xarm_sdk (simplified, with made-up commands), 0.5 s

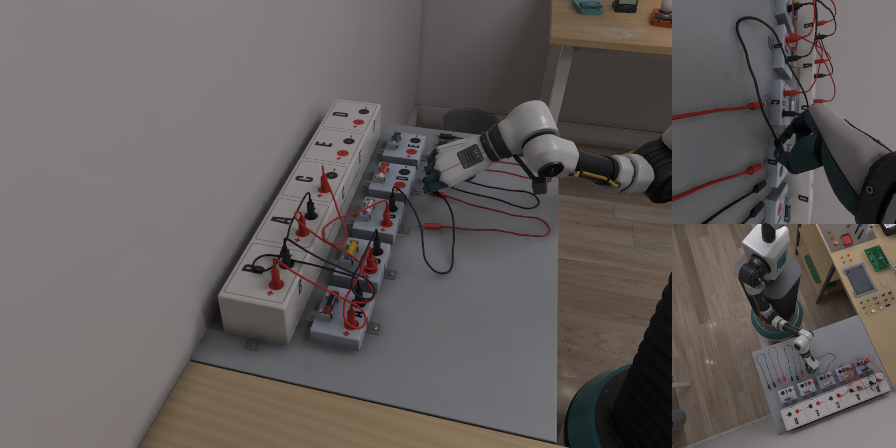R 560 -374 873, 21 -62 -76, 96 26 5, 1, tips 15 36 123, 16 59 124, 6 45 62, -10 43 56, -22 42 51. Base. Camera 1049 501 1576, -24 -74 -63, -95 33 -2
arm.set_servo_cartesian([560.2, -374.5, 872.6, 175.9, 40.7, 102.2])
arm.set_gripper_position(12)
arm.move_thumb(15.2, 35.7, 123.2)
arm.move_index(16.3, 58.7, 124.4)
arm.move_middle(6.5, 45.4, 62.3)
arm.move_ring(-10.2, 43.1, 55.8)
arm.move_little(-22.0, 41.8, 51.0)
base.move(0.0, 0.0, 0.0)

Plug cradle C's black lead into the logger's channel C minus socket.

arm.set_servo_cartesian([606.3, -397.7, 959.8, 160.8, 13.2, 91.1])
arm.set_gripper_position(0)
arm.move_thumb(16.0, 42.2, 121.7)
arm.move_index(16.9, 53.6, 123.3)
arm.move_middle(6.5, 45.4, 63.3)
arm.move_ring(-10.3, 43.3, 55.5)
arm.move_little(-21.3, 41.1, 50.9)
base.move(0.1, 0.1, 0.0)
